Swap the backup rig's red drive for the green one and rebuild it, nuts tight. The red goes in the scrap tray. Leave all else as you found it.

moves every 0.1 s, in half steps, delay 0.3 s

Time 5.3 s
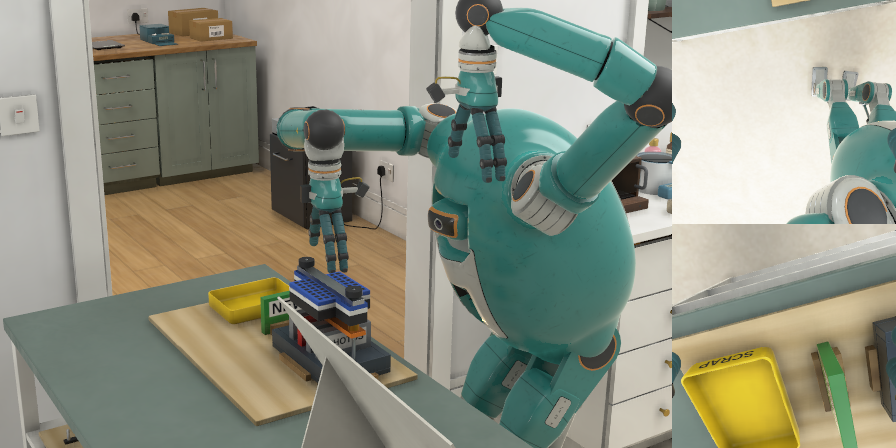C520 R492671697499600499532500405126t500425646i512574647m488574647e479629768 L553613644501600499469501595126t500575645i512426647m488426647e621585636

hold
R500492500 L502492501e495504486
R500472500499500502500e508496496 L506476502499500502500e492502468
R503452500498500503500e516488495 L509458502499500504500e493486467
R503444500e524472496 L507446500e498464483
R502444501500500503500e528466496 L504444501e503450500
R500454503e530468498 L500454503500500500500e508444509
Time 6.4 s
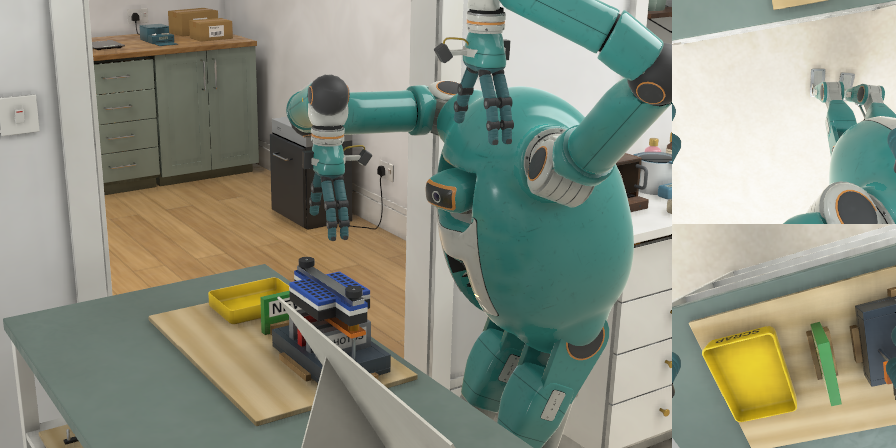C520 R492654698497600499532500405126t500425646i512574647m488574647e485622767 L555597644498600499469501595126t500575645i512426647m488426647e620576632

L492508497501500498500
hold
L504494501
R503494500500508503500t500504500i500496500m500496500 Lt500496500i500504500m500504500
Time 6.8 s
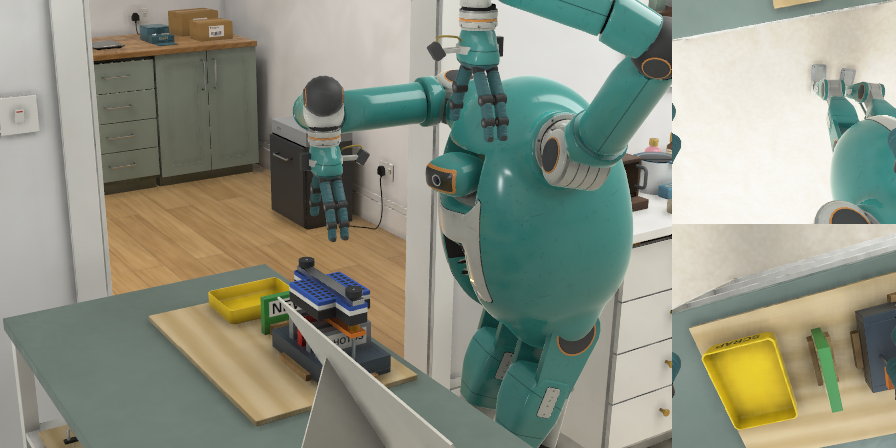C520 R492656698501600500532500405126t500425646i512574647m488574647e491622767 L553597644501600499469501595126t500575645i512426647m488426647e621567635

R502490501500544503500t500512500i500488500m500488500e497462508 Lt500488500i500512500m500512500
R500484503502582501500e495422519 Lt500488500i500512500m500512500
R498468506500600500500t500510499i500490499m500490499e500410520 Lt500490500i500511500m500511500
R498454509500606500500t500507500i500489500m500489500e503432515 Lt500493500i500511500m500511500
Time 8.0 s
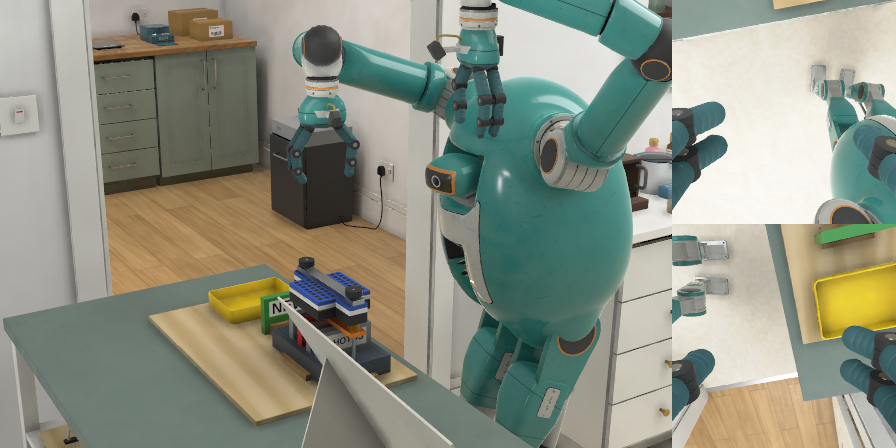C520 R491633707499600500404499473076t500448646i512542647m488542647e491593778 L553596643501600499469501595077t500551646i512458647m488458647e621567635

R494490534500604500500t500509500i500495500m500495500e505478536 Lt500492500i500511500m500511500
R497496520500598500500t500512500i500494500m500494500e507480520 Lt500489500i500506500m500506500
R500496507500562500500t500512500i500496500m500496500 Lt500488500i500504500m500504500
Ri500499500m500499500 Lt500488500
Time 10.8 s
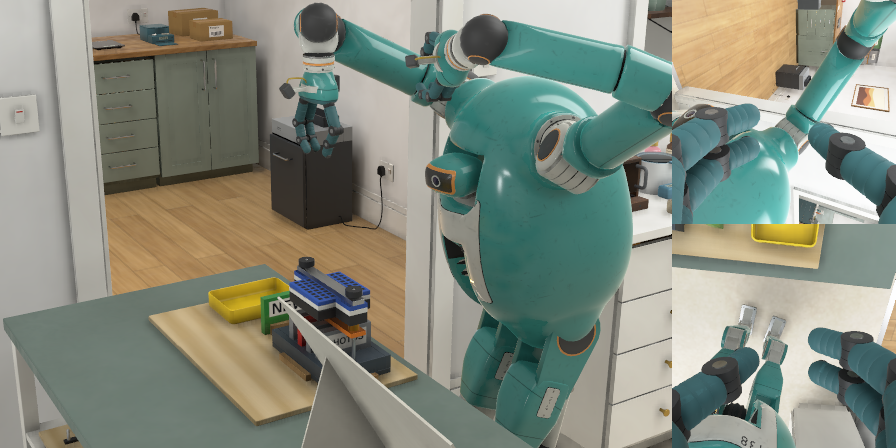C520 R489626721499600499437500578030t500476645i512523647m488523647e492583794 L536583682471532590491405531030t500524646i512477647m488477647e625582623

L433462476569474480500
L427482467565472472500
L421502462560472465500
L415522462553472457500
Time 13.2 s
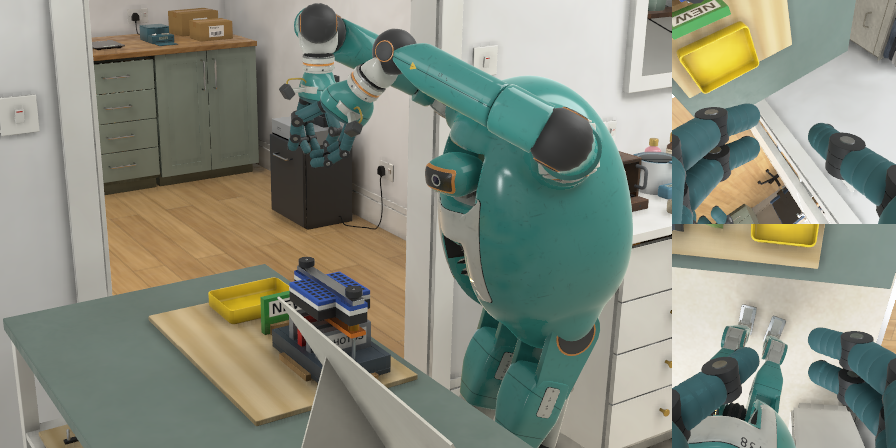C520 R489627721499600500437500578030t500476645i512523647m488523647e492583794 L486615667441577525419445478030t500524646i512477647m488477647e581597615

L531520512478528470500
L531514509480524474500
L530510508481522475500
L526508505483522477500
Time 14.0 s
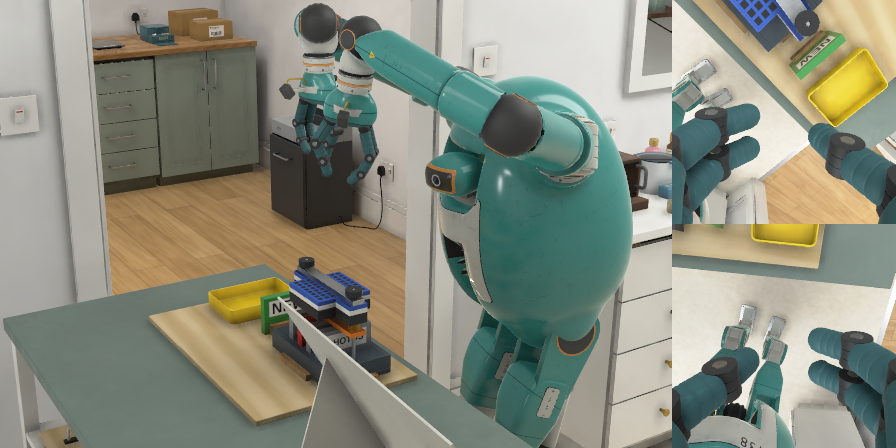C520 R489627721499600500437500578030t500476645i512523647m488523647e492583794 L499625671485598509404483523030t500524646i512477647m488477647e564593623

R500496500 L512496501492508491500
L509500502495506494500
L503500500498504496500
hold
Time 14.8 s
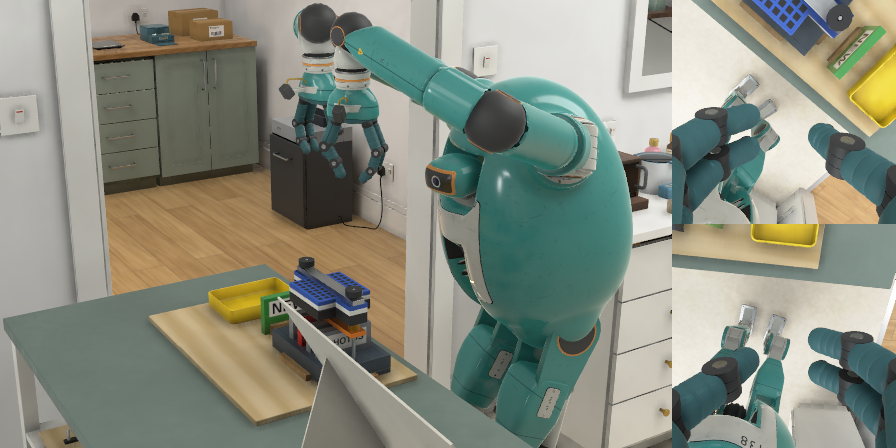C520 R489627721499600500437500578030t500476645i512523647m488523647e492583794 L505625672500600500408500538030t500524646i512477647m488477647e558592626

B503504504
B508510510
B514517516
B520523522
L498502493 B524528527
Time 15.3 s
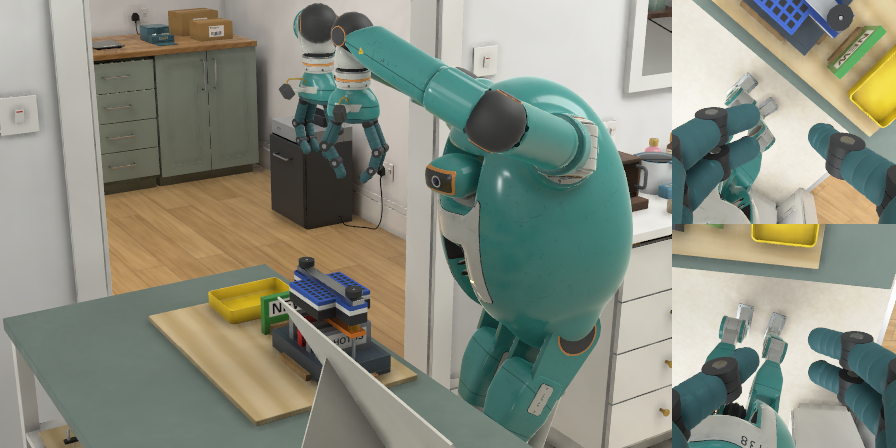C520 R489627721499600499437500577030t500476645i512523647m488523647e491583792 L505625671500600500407500538030t500524646i512477647m488477647e559592625

B526532530
B527534531
B527534532
B526533531
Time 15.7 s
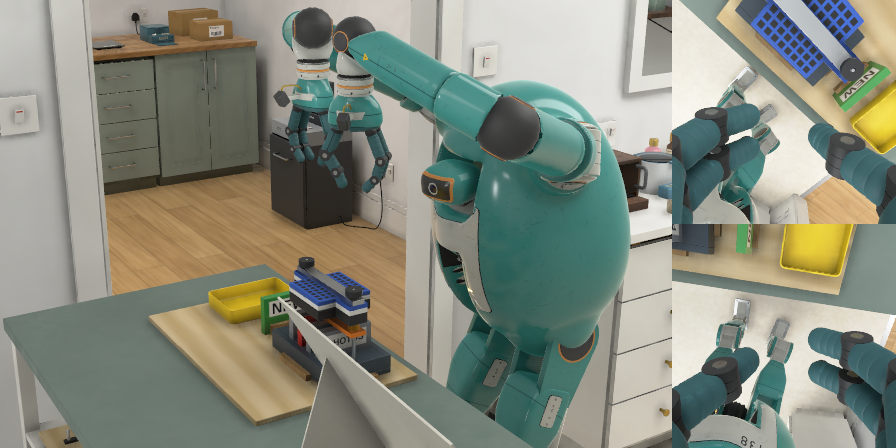C520 R487627706499600499433500574030t500476645i512523647m488523647e484583775 L505625657500600500406500533030t500524646i512477647m488477647e562592612

B524530528
B521525524
B517520519
B511513513
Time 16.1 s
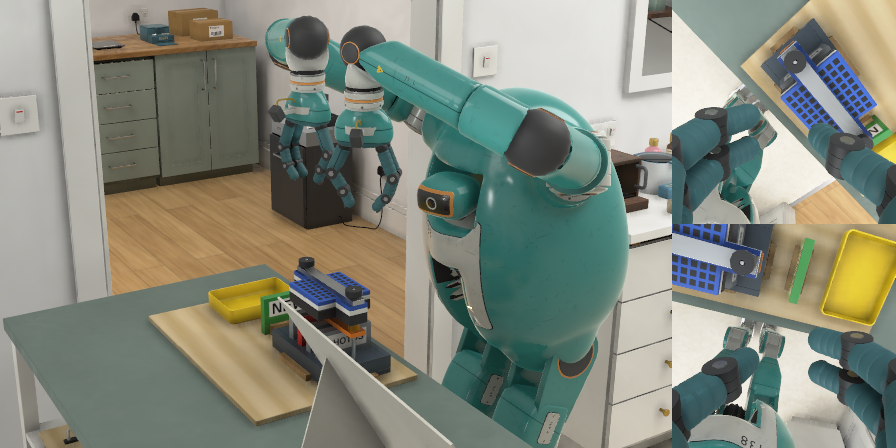C520 R485627678499600499426500567030t500476645i512523647m488523647e476583746 L508625631500600500403500523030t500524646i512477647m488477647e569592592

B505506506
hold
hold
hold
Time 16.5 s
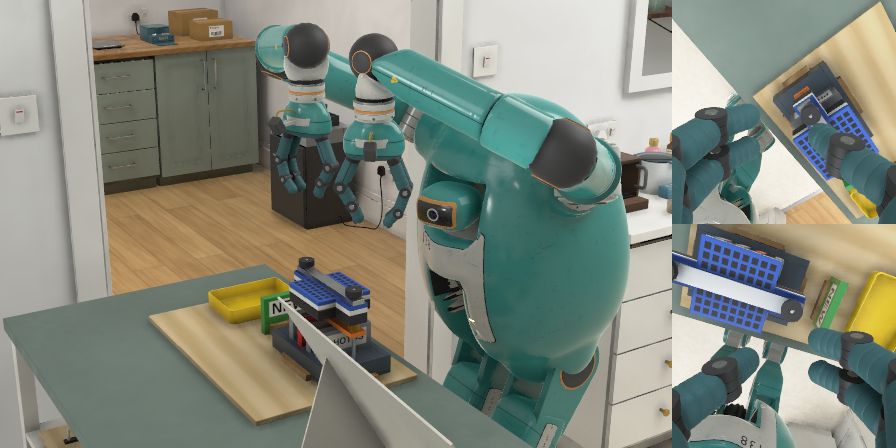C520 R485627656499600500421500562030t500476645i512523647m488523647e472583728 L512625612500600500401500516030t500524646i512477647m488477647e574592580

hold
hold
hold
hold
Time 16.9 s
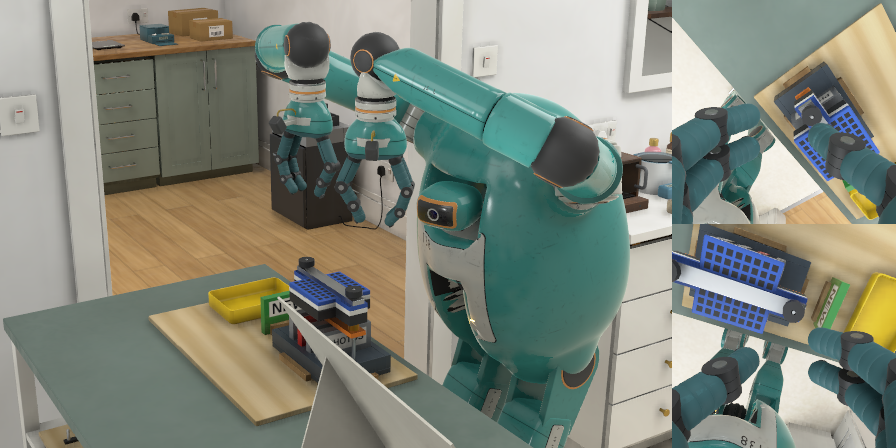C520 R486626657499600499421500561030t500476645i512523647m488523647e472583728 L512625612500600500401500516030t500524646i512477647m488477647e574592580

E496503
E479518
E456538
E441551
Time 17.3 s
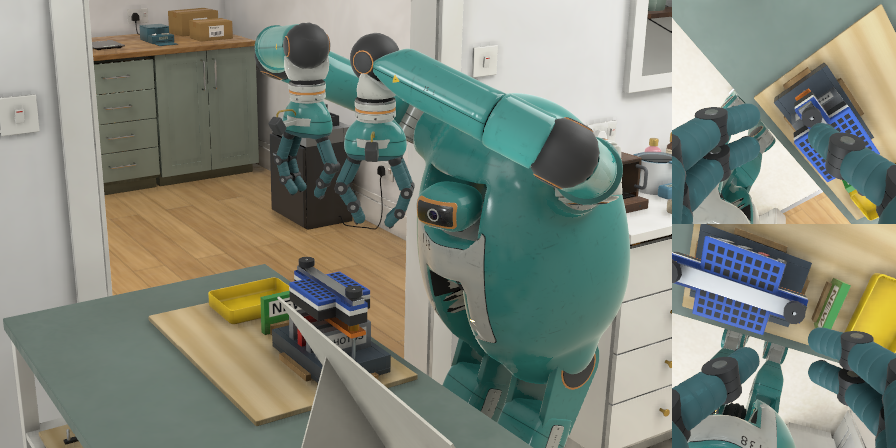C520 R486627657499600499421500561030t500476645i512523647m488523647e472583728 L512625612500600500401500516030t500524646i512477647m488477647e574592580

E446546
hold
hold
hold
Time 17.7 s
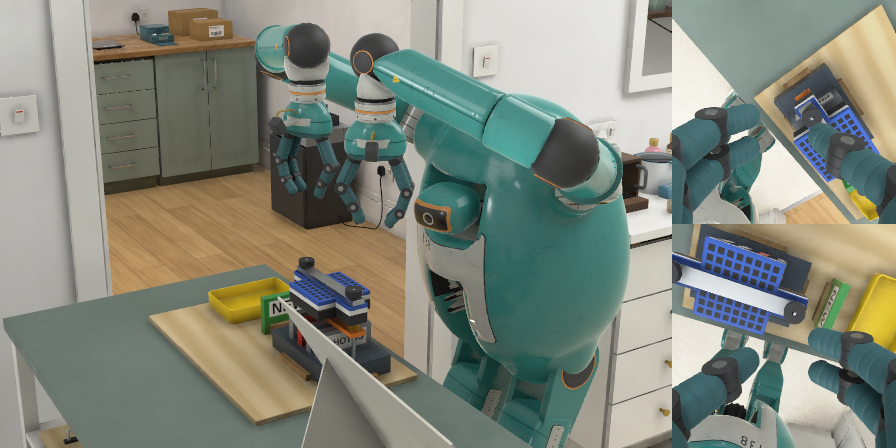C520 R486627657499600499421500561030t500476645i512523647m488523647e472583728 L512625612500600500401500516030t500524646i512477647m488477647e574592580

hold
hold
hold
hold
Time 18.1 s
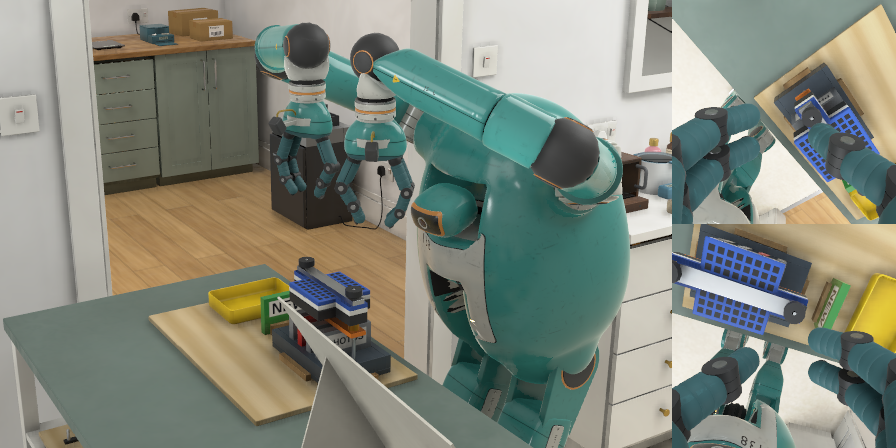C520 R486627657499600499421500561030t500476645i512523647m488523647e472583728 L512625612500600500401500516030t500524646i512477647m488477647e574592580

R500512500500502500500 L497512505500502500500
R500526500500504500500 L492528514500504500500
R497548500500506500500 L484552526500506500500
R496564502501508498500 L477570535500508500500
R498574503501510498500 L475578539500510500500
R498572503500512500500 L478576538500510500500
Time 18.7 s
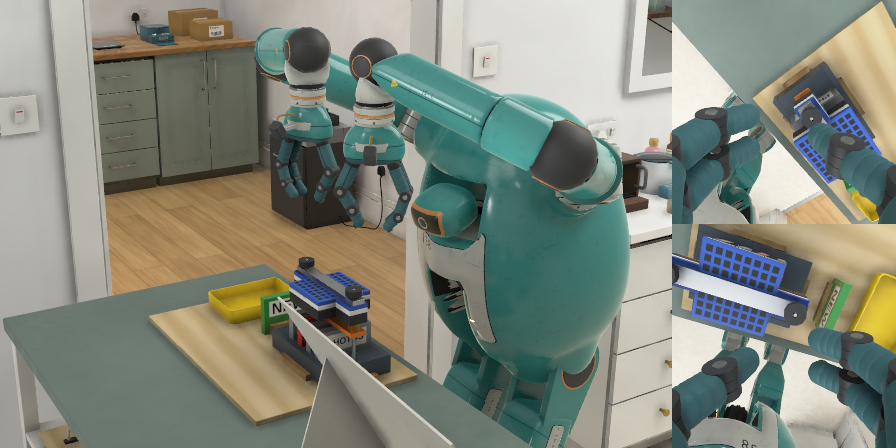C520 R486629656499600499422500563030t500476645i512523647m488523647e471585728 L511628613500600500402500518030t500524646i512477647m488477647e573594579

R499554502500508500500 L485558528500508500500e479520505
R500532500500504500500 L490536517
R500514500 L496514509
hold
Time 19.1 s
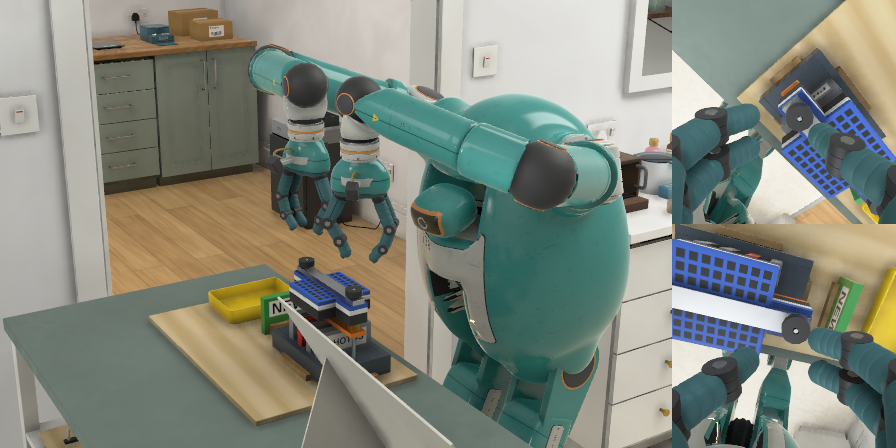C520 R485643657500600500426500567030t500476645i512523647m488523647e468592728 L507642620500600500403500524030t500524646i512477647m488477647e567601580

L500500500
hold
L500500500500502500500
R500504503500504500500 L499504502500504500500
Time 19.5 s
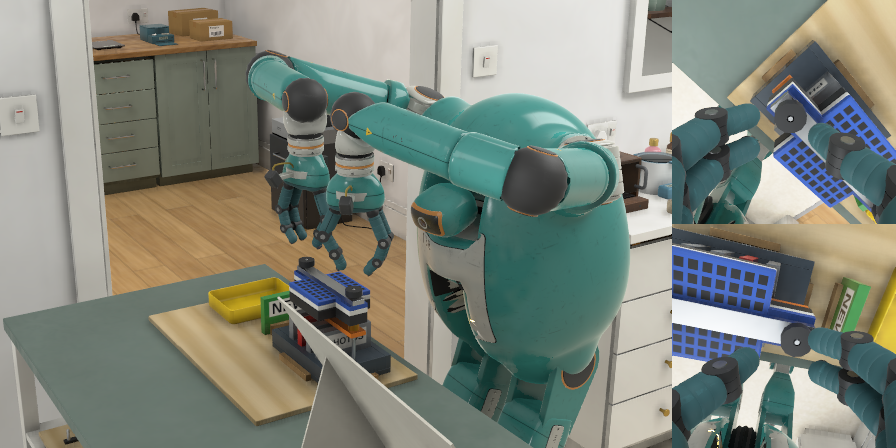C520 R485649657500600500428500569030t500476645i512523647m488523647e467594729 L505649624500600500404500526030t500524646i512477647m488477647e565602581

R499508504500510500500 L497510505500508500500
R499518509500516500500 L496518509502516501500
R498528513498520499500 L495528511502522501500
R499536512498518499500 L496538509500520500500
R500538507500512500500 L497542508500514500500
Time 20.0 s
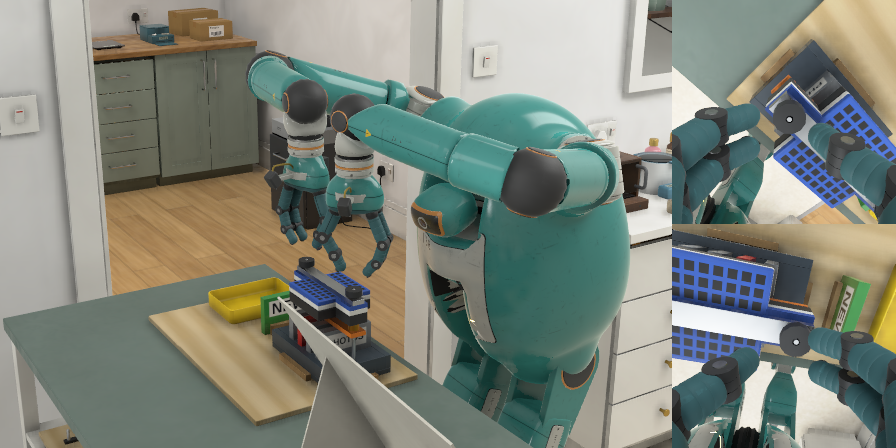C520 R485650658500600500430500572030t500476645i512523647m488523647e467594729 L505650624500600500404500529030t500524646i512477647m488477647e564603581

R500532503 L498534503
R500520500 L500522500
R500508500
L500502500
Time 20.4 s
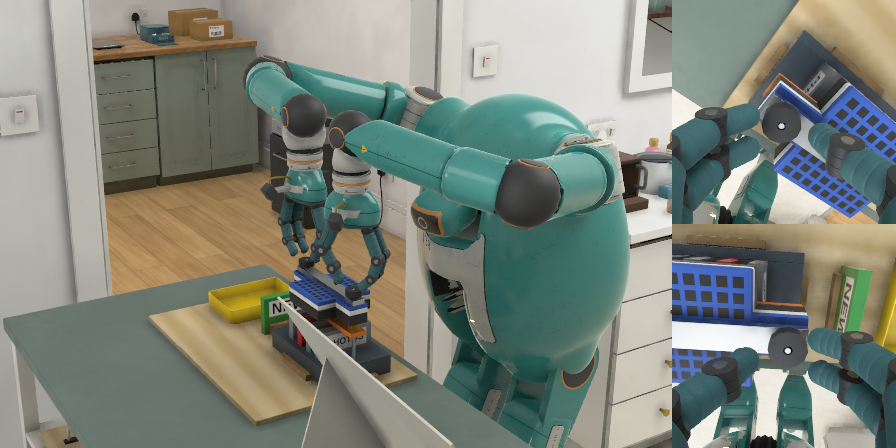C520 R485656660500600500439501579030t500476645i512523647m488523647e465597731 L504656626500600500409500542030t500524646i512477647m488477647e563608581

hold
Rt500504500i500496500m500496500 Lt500495500i500504500m500504500
Rt500510500i500495500m500495500 Li500505500m500505500
Rt500505500i500495500m500495500 Lt500494500i500505500m500505500
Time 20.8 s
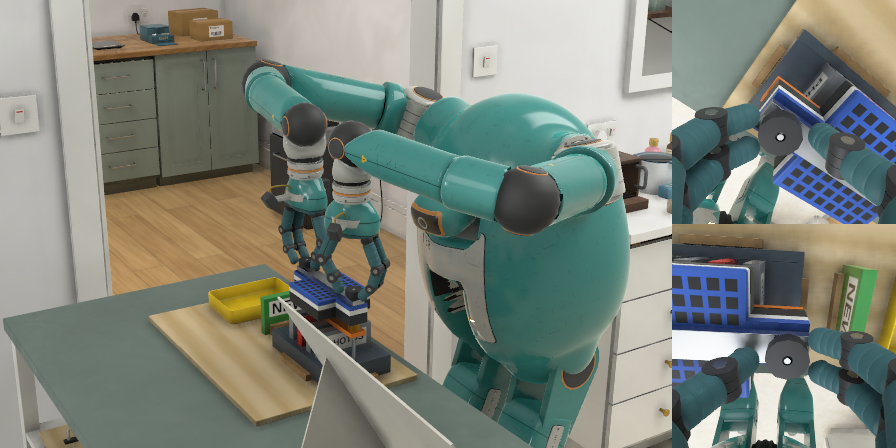C520 R485660660500600500440500580030t500476645i512523647m488523647e465598731 L504660626500600500410500543030t500524646i512477647m488477647e563609580

R500500500i500495500m500495500 L500500500t500494500i500505500m500505500
Rt500502500i500499500m500499500 Lt500496499i500503499m500503499
Rt500511496i500493497m500494497 Lt500488494i500510496m500509496
Rt500520492i500487495m500488495 Lt500480490i500516493m500516493
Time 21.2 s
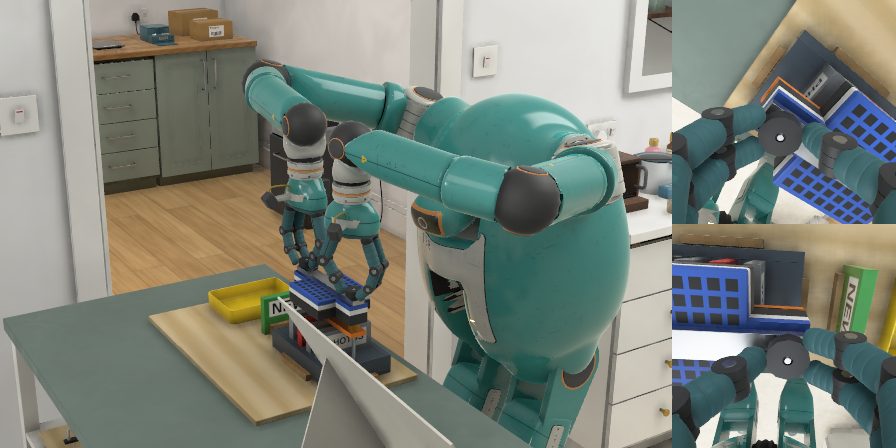C520 R485660660500600500440500580021t500480646i512519647m488519647e465598731 L504660626500600500410500543021t500519646i512481647m488481647e563609580

Rt500525488i500482493m500483493 Lt500477489i500518493m500518493
hold
Ri500482493m500483494
hold
hold
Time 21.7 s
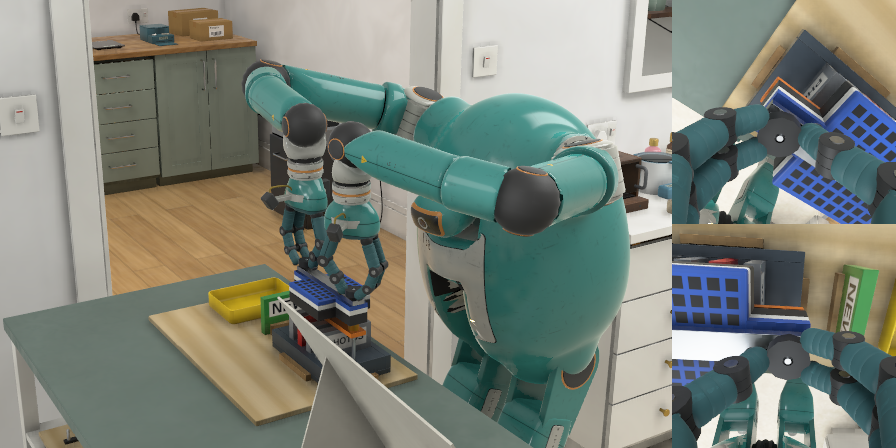C520 R485660660500600500440500580018t500483645i512518646m488517646e465599731 L504660626500600500410500543017t500517645i512483646m488483646e563609580

hold
R499500502500452500500e499500502 L500498500500452500500
R499500502500406500500 L500498497498404499500
R499500502498388499500 L500498497498388499500e503484502
R499500502498386499500 L501498498498386499500
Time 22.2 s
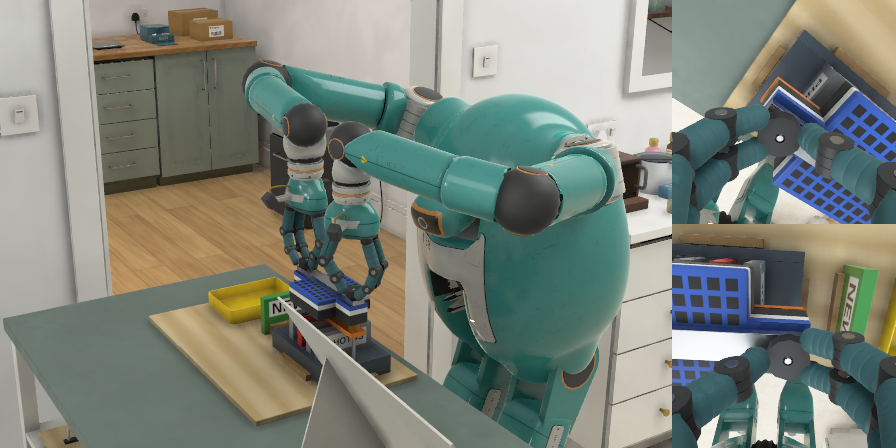C520 R485660660500600500440500580017t500483645i512518646m488517646e465599731 L504660626500600500410500543017t500517645i512483646m488483646e563609580

R499500502500386500500 L501498498500386500500
R497500500500386500500 L501500498500386500500
R496498502500384500500e496512502 L500498500500386500500e502484501
R496500502498384499500 L500498500500386497500
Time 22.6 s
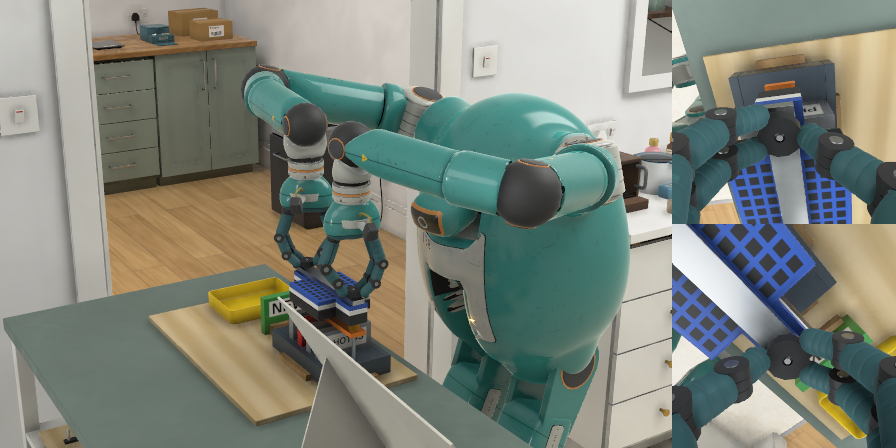C520 R485660661500600500401500516017t500483645i512518646m488516646e464601732 L504660626500600500405500467017t500517645i512483646m488483646e563607581

R497500500498386499500 L500498500498386499500
R496498499500386500500 L500498500498386499500
R496500499500384500500e498508499 L500500500500386500500e504484501
R496500499498384499500 L500500500500386500500
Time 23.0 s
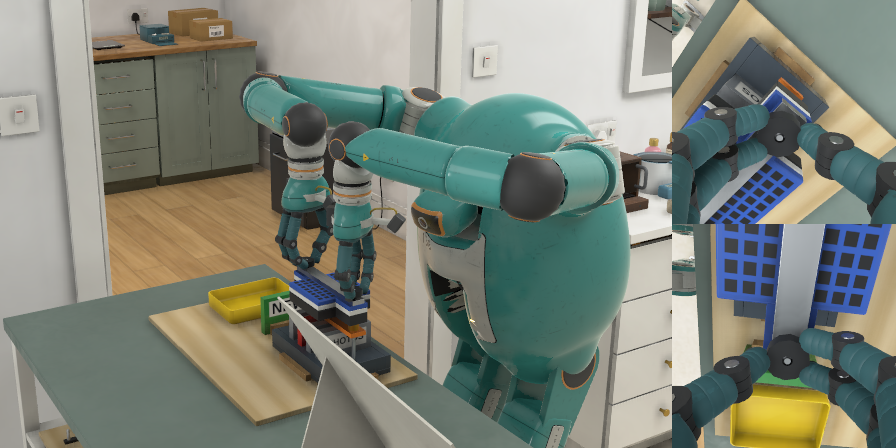C520 R485660661500600500431500428017t500483645i512518646m488516646e463604732 L504660626500600500473500404017t500517645i512483646m488483646e564605581

R496498499498386499500 L499498502498386499500
R497498498500386500500 L499498502498386499500
R497500498500386500500e501506496 L499500502500384500500e502482504
R497500498500386500500 L499500502500386500500
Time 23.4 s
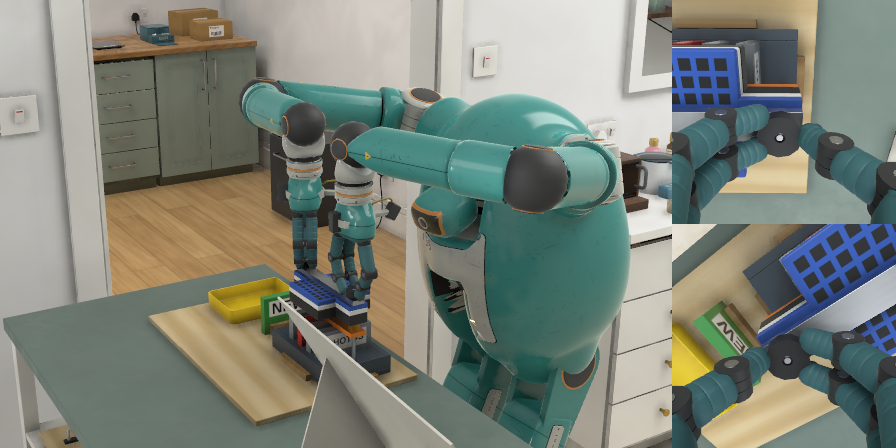C520 R484660661500600500499500400017t500483645i512518646m488516646e463607732 L505660626500600500546500411017t500517645i512483646m488483646e565602581

R497498498500386500500 L497498500498386499500
R497500498498386499500 L497500500498386499500
R500500497498386499500 L497500500498386499500e501482506
R500498497500386500500 L497498500500386500500
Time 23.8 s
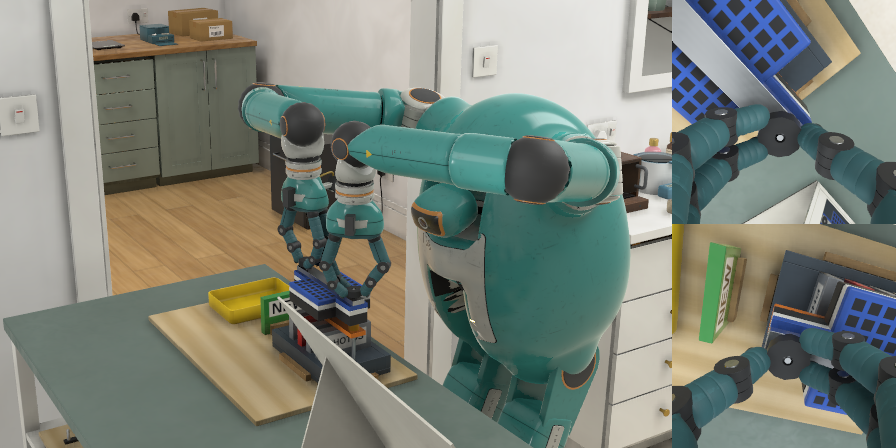C520 R484660661500600500582500442017t500483645i512518646m488516646e463609731 L505660626500600500599500487016t500517645i512483646m488483646e565599581

R500498497500386500500e501502496 L497500500500384500500
R500500497500386500500 L497500500498384499500
R501500498497386500500 L498498499498386499500
R500498500498386499500 L498498499500386500500e503482507
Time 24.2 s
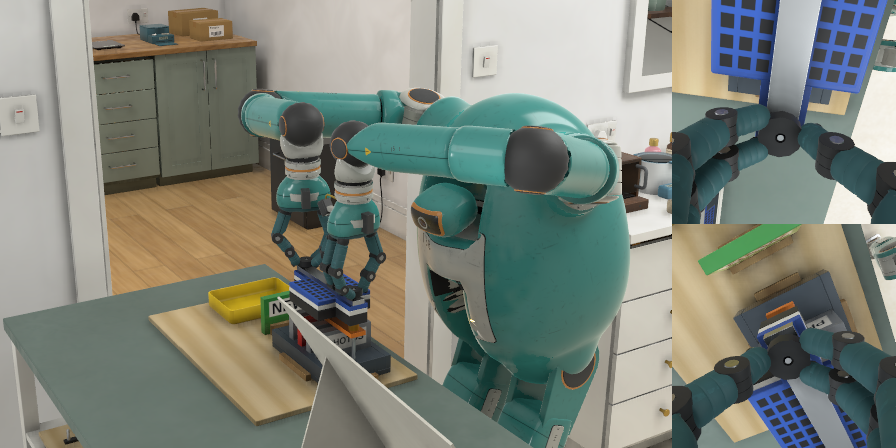C520 R484660660501600500597499524017t500483645i512518646m488517646e463612730 L504660627500600500575500567016t500517645i512483646m488483646e565596582

R500498500500386500500 L498500499500386500500
R500500500499392502500t500517493i500486495m500488495 L498500499500392497500t500483493i500512496m500513496
R500500500499420502500t500506498i500495499m500496499 L498500499500420497500t500494498i500504499m500504499
R500500500500452500500t500499500i500501500m500501500 L500500500500452500500t500501500i500499500m500499500
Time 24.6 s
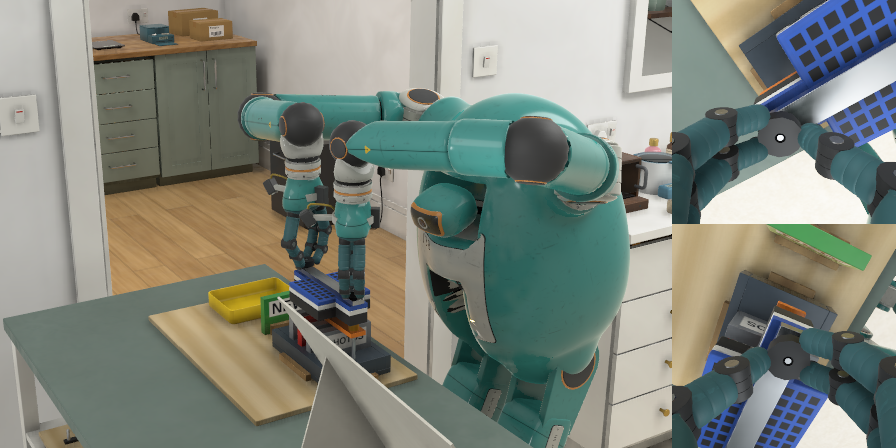C520 R484660660501600500545500589017t500483645i512518646m488517646e463614730 L504660627499600500498500600016t500517645i512483646m488483646e565593584

R499500502500478500500t500498500i500502500m500502500 L500500500500478500500t500502500i500498500m500498500
Rt500497500i500503500m500503500 Lt500503500i500497500m500497500
Rt500497500i500504500m500504500 Lt500503500i500497500m500497500
R500500500i500502500
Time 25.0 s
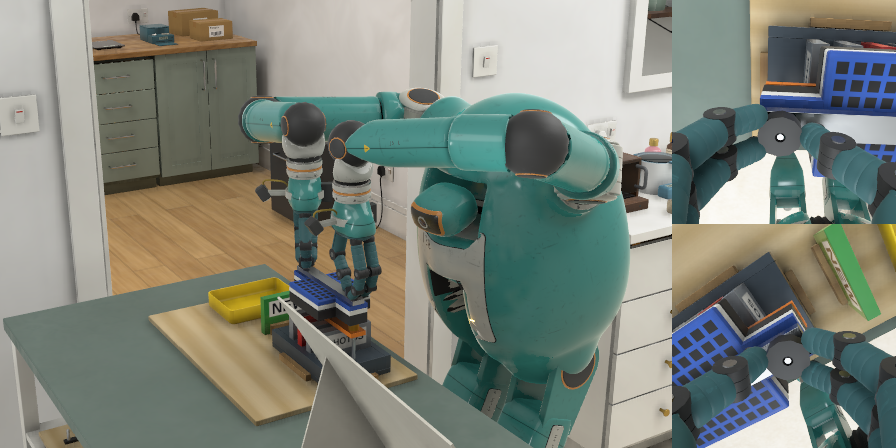C520 R484660660500600500495500600020t500481646i512519647m488518647e463615729 L504660627500600500449500586020t500519645i512481647m488482647e565591585

Rt500498500 Lt500502500
R501500498500508500500t500496500i500502500m500503500 L500500500500508500500t500504500i500497500m500497500
R500500500500548500500t500492500i500506500m500507500e499490502 L500500500502548501500t500507500i500493500m500493500e501500498
R497500500500590500500i500506500m500506500 L502500501502590501500t500507500
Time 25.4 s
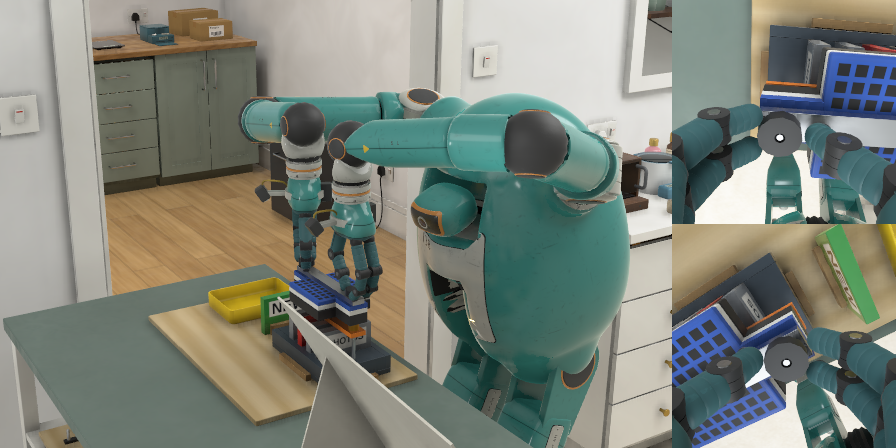C520 R484660660500600500494500600027t500478646i512522647m488522647e463615730 L504660627500600500448500585026t500522646i512479646m488479647e565591585

R497500500500610500500 L503498500500610503500i500495500m500495500
R500498500500612500500 L501498498500614503500
R500498500501614498500e500488503 L501500498500614500500e500512497
R499500502503614500500 L503502500500614500500
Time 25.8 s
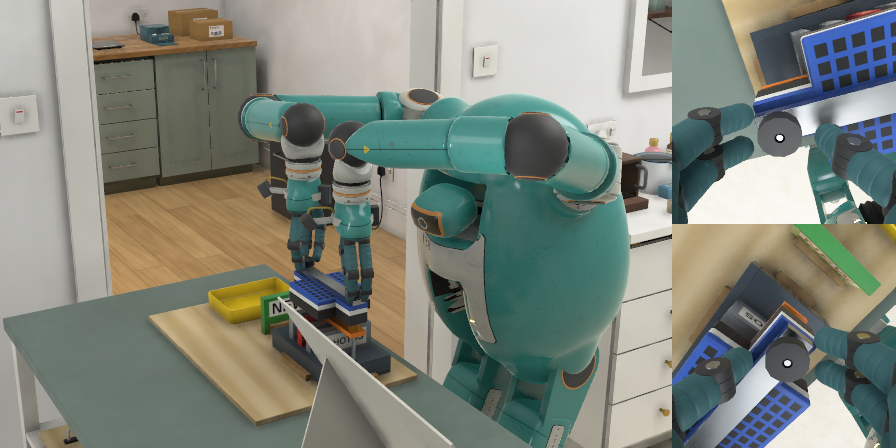C520 R484660660500600500539500592040t500471646i512527647m488528647e462614730 L504660627500600501491499600039t500529646i512473647m488473647e565591584

R498500503502614501500 L503500500502614501500
R500502503500614500500 L501502498502614501500e499514494
R502500501500614500500e499488504 L500500497500614500500
R502500501500614500500 L500500500500614500500
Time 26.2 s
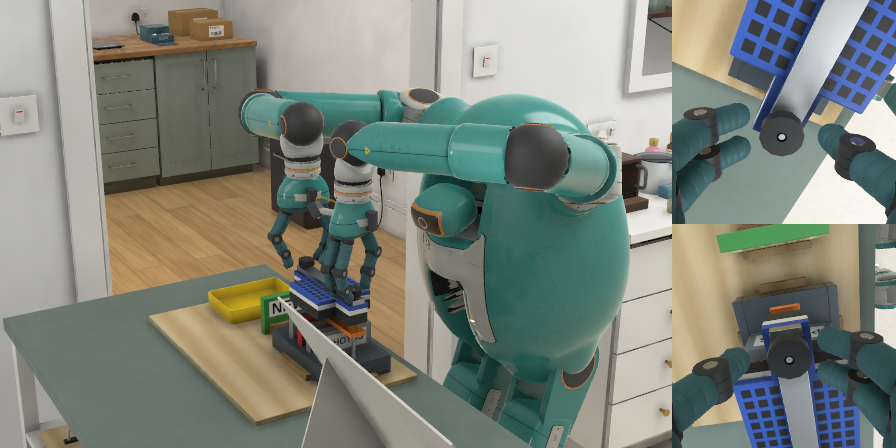C520 R484660660500600500595500531042t500470646i512529647m488529647e463612730 L504660627500600500570500572042t500530646i512471647m488471647e565595583

R499498502502614501500 L500498500502614501500
R500502503503614500500 L500502497502614501500
R502500501500614500500e500486503 L498500496502614501500e500510497
R502500501500614500500 L498500499500614500500
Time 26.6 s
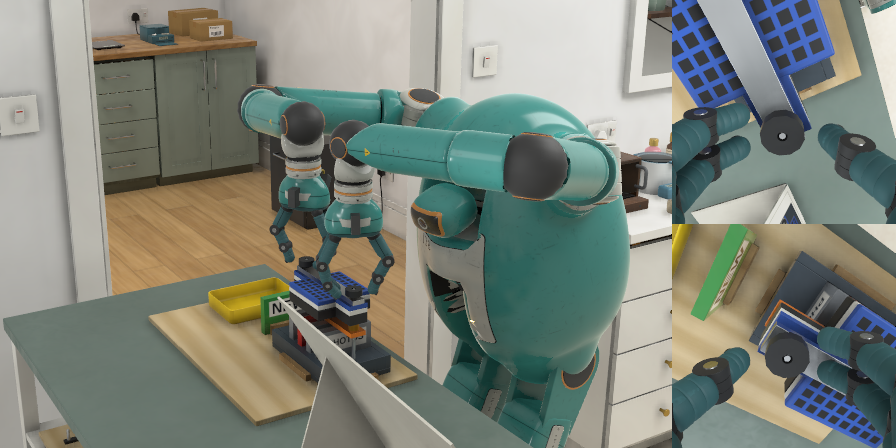C520 R484660661500600499586500448042t500470646i512529647m488529647e463610731 L504660626500600500600500494042t500530646i512471647m488471647e565598582

R502498501500614500500 L500500500500614500500
R503500500500614500500 L500500500502614501500e500512497
R501500498502612501500 L498500499502614501500
R501500498502612501500e504482501 L498500499502614501500
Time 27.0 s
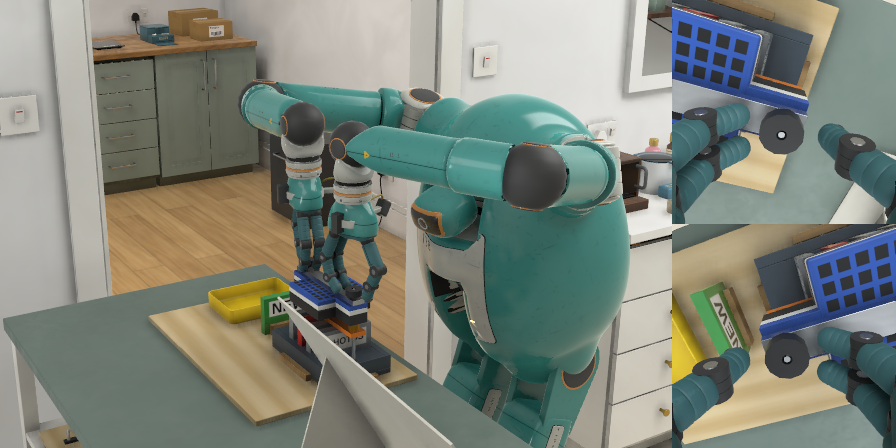C520 R484660661500600500517500401042t500470646i512529647m488529647e463608732 L504660626500600500561500420042t500530646i512471647m488471647e565601581

R503500500500614500500 L497502500502614501500
R501500498500614500500t500505500i500495500m500496500 L497500500500614503500t500496500i500504500m500504500
R501502498500614500500m500495500 L499502502500612500500t500495500i500505500m500505500e496508499
R501500498500614500500t500505500i500495500m500495500 L499500502500614500500t500495500i500505500m500505500
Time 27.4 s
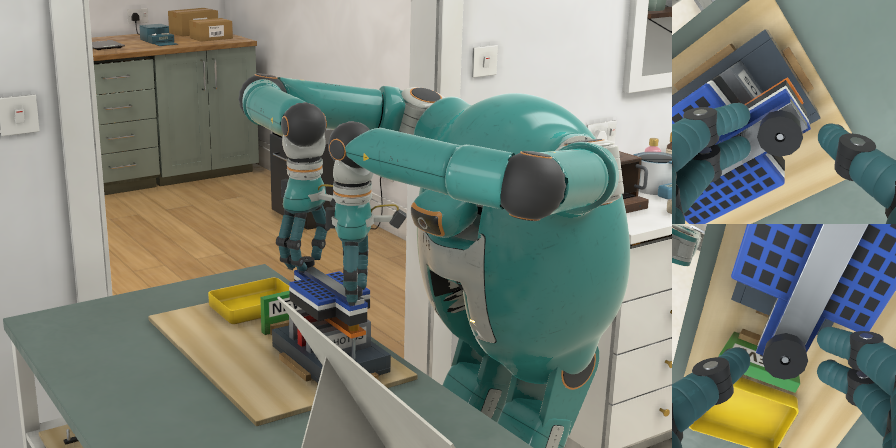C520 R484660661500600500445500416042t500470646i512529647m488529647e463605731 L504660626500600501490501400042t500530646i512471647m488471647e564604581

R500500500500614500500t500504499i500497499m500497499e504480501 L499498502502614501500i500502500m500502500
R498500499502614501500t500501500i500499500m500499500 L499498502502614501500t500493498i500505499m500505499
R500498497502614501500m500499500 L500500500500614503500t500497499i500502499m500502499e497506500
R500502497500608500500t500504500i500496500m500497500 L502502501499608502500t500497500i500503500m500504500
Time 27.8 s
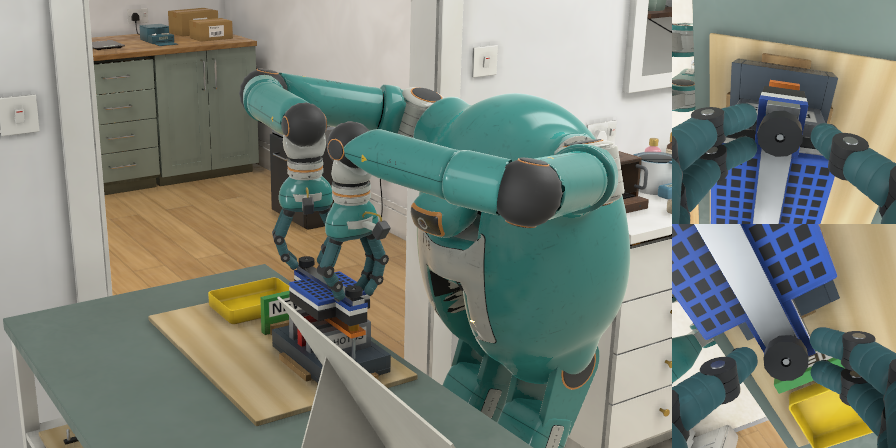C520 R485660661500600500401500487033t500475646i512524647m488525647e464603732 L504660626500600500418501442033t500526646i512475647m488475647e563607581

R498500499500580500500t500510500i500490500m500490500 L502500501500580500500t500497501i500509501m500509501
R500498500500546500500t500504499i500497499m500497499 L499500502500546500500
R500500500500520500500t500507497i500495498m500495498 L499500502500520500500t500496500i500505500m500505500
R500500500500506500500t500512495i500492497m500492497 Lt500498500i500502499
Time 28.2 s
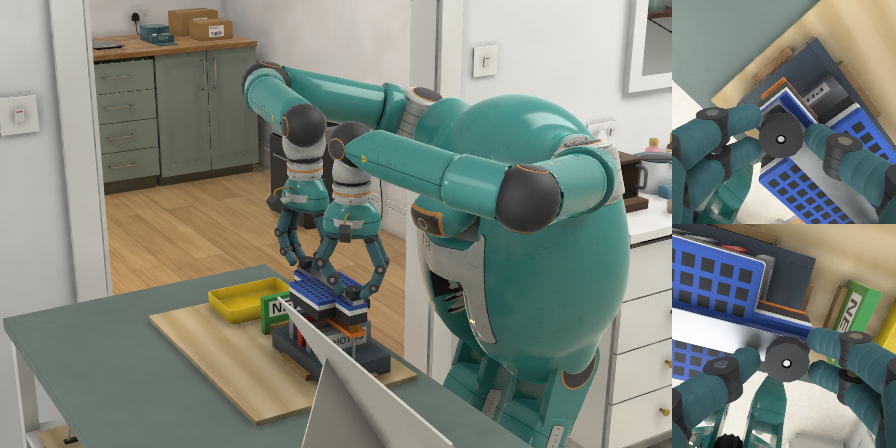C520 R484660660500600500429500571026t500478645i512521647m488522646e465599731 L504660626500600500405500530025t500521645i512479646m488479646e563609580

Rt500512495i500491497m500491497 Lt500493497i500506497m500506497
Rt500512495i500491497m500491497 Lt500488495i500510496m500511496
Ri500491497 Lt500487494i500511495m500512495
Lt500490496i500509497m500510496
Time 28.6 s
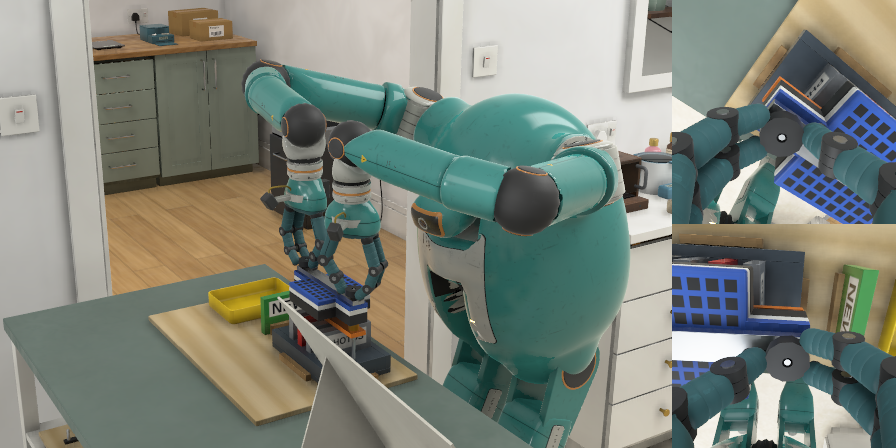C520 R485660660501600500440500580019t500481645i512517646m488518646e465599731 L504660626500600500410500543019t500519645i512483647m488483647e562609580

Lt500492497i500507498m500508497
R499498502 Lm500509497
Lm500508497
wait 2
R499498502500454500500 L498500499500454500500
R499498502500406500500e499508502 L498500499500406500500e504488501
R500498503500388500500 L498500499500388500500
R500498503498386499500 L498500499498386499500t500491497i500508497m500510497
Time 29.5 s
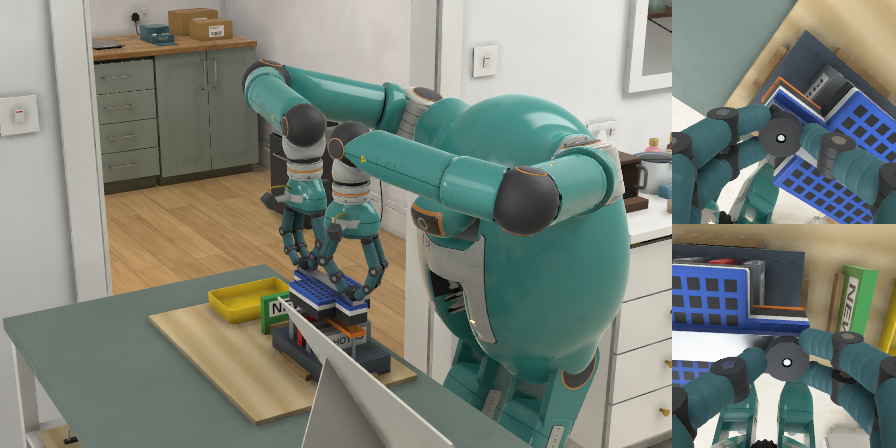C520 R485660660500600500440500580019t500481645i512517646m488518646e465599731 L504660626500600500410500543017t500518645i512484647m488483647e562609580

R499498502498386499500 L498500499498386499500t500490496i500510496m500511496
R498496503500386500500e497510500 L500500500500386500500t500488496i500511496m500512496e504484501
R498498503500386500500 L501500498500386500500
R496498502500386500500 L500498500498386499500
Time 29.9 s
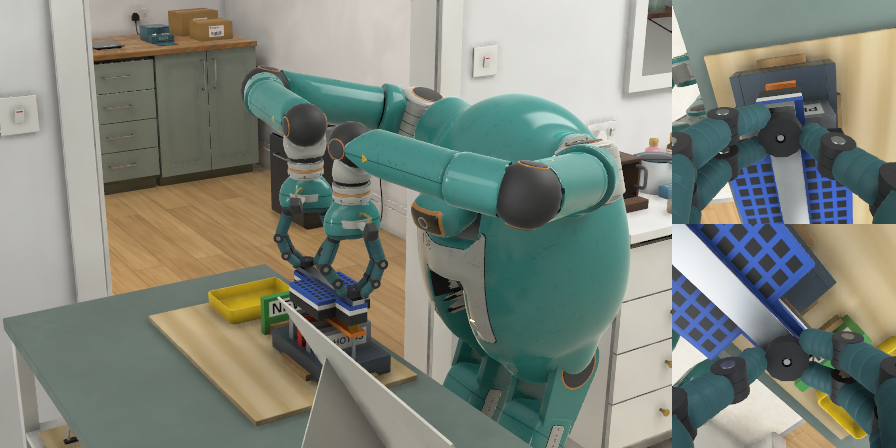C520 R485660660500600500401500515019t500481645i512517646m488517646e464602732 L504660626500600500405500467017t500518645i512484647m488483647e563607581

R496496502498386499500 L500500500498386499500
R496498502498386499500e499508502 L500500500500386500500
R496498502500386500500 L500500500500386500500
R497498500500386500500 L500500500498386499500e503482502
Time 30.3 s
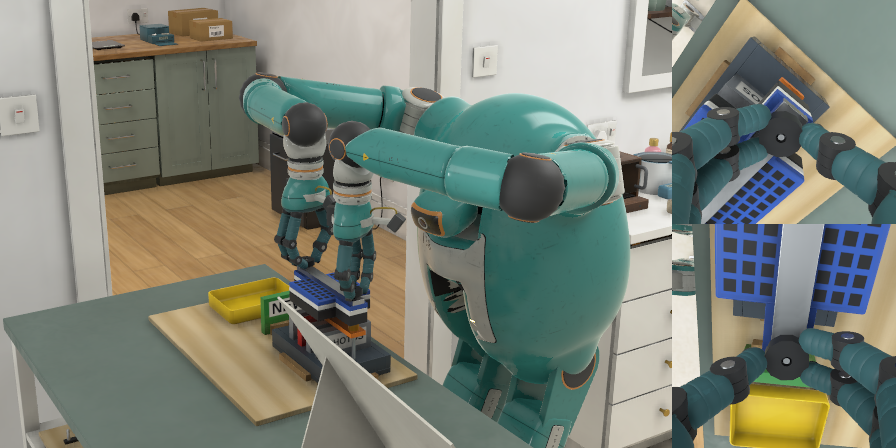C520 R485660661500600500431500428019t500481645i512517646m488517645e463605732 L504660626500600500473500404017t500518645i512484646m488483646e564605581

R496498499500386500500 L500500500500384497500
R496498499500386500500 L500500500498386499500
R496498499500386500500e498506499 L500500500498386499500
R496496499500386500500 L500500500500386500500t500489496i500509497m500510497e503482502
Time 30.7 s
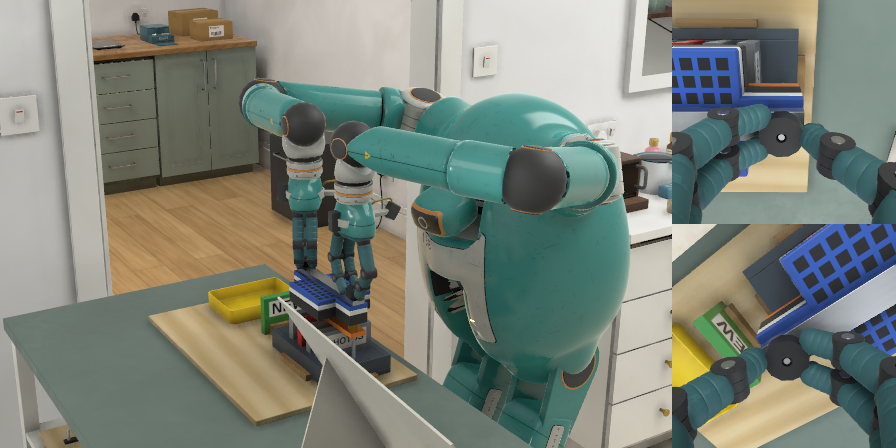C520 R484660661500600500510500400019t500481645i512518646m488517645e463607732 L504660626500600500555500416017t500518645i512484646m488483646e565602581

R497496498500386500500 L500500500500386500500t500488495i500510496m500511496
R497498498500386500500 L500500500498386499500
R498498499498386499500 L499500502498386499500
R498498499498386499500e500504500 L499500502500386500500t500489496i500508497m500510497e501482506
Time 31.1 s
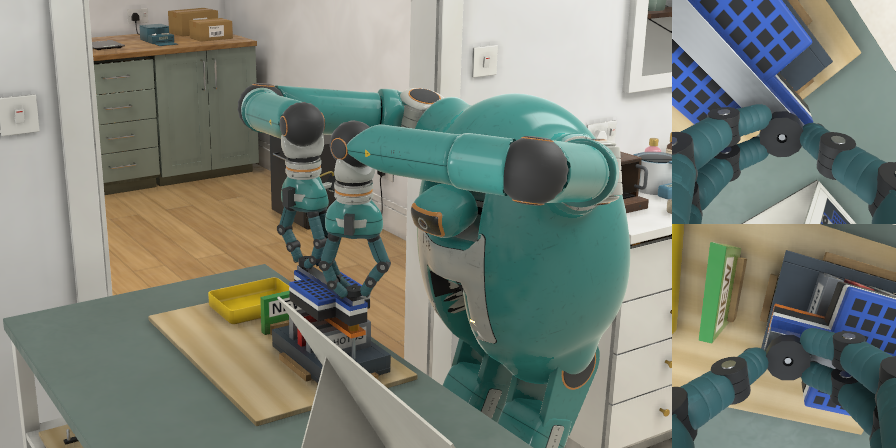C520 R484660661500600500575500434019t500482644i512518646m488518646e463610731 L504660626500600500597500477017t500518645i512484646m488484646e565599581

R498496499500386500500 L499500502500386500500t500490496i500507497m500508497
R500496497499386502500 L499500502501386498500t500491497i500506498m500507498
R501498498497386500500 L499500502500386497500
R500498500498386499500 L499500502498386499500e501480508
